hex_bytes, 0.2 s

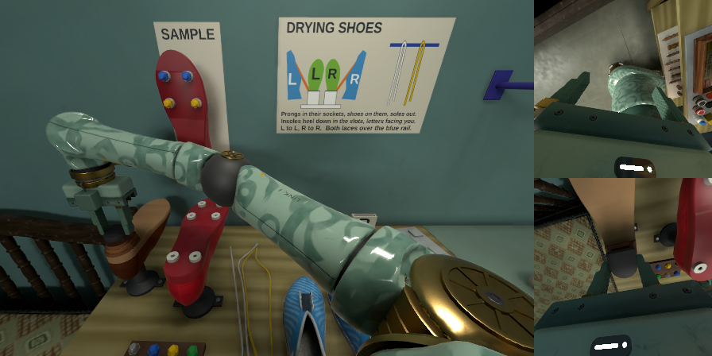R -342 300 371, 1 100 0, 100 -1 1, 45. L -253 543 -131, 0 100 0, 57 0 82, 110. Base. Head -55 25. Camera 1267, 0 42 91, 100 0 0

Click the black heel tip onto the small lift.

8047F982780D80E800AE1800800800800800800000800800800800800
